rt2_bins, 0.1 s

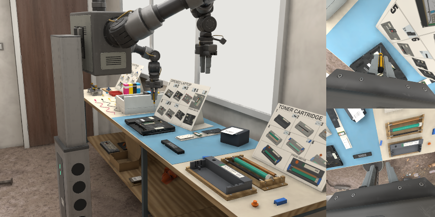R 449 -290 1242, 0 0 -100, -1 -100 0, 30. L 567 451 960, 0 0 -100, 62 -78 0, 14. Base. Camera -498 -1609 1457, 47 85 -24, 88 -48 0

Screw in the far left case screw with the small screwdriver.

0 128 128 128 128 128 128 186 128 128 128 129 128 171 255 128 128 128
